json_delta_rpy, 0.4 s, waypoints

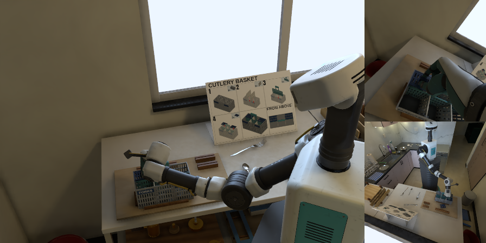R 675 -218 129, 26 10 -96, 60 -79 8, 0, tips 16 37 124, 17 58 125, 6 45 64, -10 43 56, -22 41 51. Base. Camera -45 681 1129, 42 -72 -56, -89 -46 -7

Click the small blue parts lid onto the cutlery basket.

{"arm": {"position": {"x": -1.7, "y": 0.4, "z": -15.3}, "rotation": {"roll": 0.1, "pitch": 0.8, "yaw": 0.0}, "thumb": {"thumb_x": 1.2, "thumb_y": 14.9, "thumb_z": -5.0}, "index": {"index_x": 2.3, "index_y": -16.1, "index_z": -6.1}, "middle": {"middle_x": 0.3, "middle_y": 0.0, "middle_z": 0.0}, "ring": {"ring_x": -0.2, "ring_y": -0.1, "ring_z": 0.2}, "little": {"little_x": 0.2, "little_y": -0.1, "little_z": -0.5}}, "base": {"forward": 0.1, "left": 0.0, "turn_left": 0.0}}
